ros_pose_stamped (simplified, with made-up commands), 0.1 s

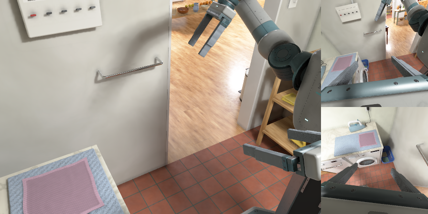R 341 -431 1374, 56 -8 -83, -33 -94 -13, 128. L 443 26 1331, -4 -86 -50, -100 7 -3, 128. Camera 891 294 1763, -39 -71 -59, -88 48 0
right_pose: {position: {x: 0.3408, y: -0.4307, z: 1.3742}, orientation: {x: -0.939, y: 0.178, z: -0.294, w: 0.013}}
right_gripper: {position: 0.1280}
left_pose: {position: {x: 0.4431, y: 0.0265, z: 1.3312}, orientation: {x: 0.586, y: -0.639, z: 0.349, w: 0.355}}
left_gripper: {position: 0.1280}

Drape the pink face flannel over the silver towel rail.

right_gripper: {position: 0.1250}
left_pose: {position: {x: 0.4428, y: 0.0262, z: 1.3314}, orientation: {x: 0.586, y: -0.639, z: 0.349, w: 0.355}}
